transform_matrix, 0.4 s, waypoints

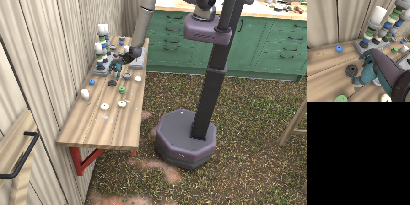R 525 291 866, 20 27 -94, 81 -59 0, 46, tips 15 5 125, 15 88 126, 6 44 74, -10 41 66, -21 40 59. Base. Camera 32 1362 1625, 16 -75 -64, -97 -25 6
matrix: 0.552 0.811 0.196 0.525 0.764 -0.585 0.272 0.291 0.335 -0.001 -0.942 0.866; gripper: 0.046; thumb: 0.015 0.005 0.125; index: 0.015 0.088 0.126; middle: 0.006 0.044 0.074; ring: -0.010 0.041 0.066; little: -0.021 0.040 0.059
base: 0.000 0.000 0.000

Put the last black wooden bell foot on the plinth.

matrix: 0.608 0.746 0.271 0.525 0.681 -0.666 0.305 0.291 0.408 -0.001 -0.913 0.852; index: 0.015 0.089 0.126; ring: -0.010 0.041 0.065; little: -0.022 0.040 0.060
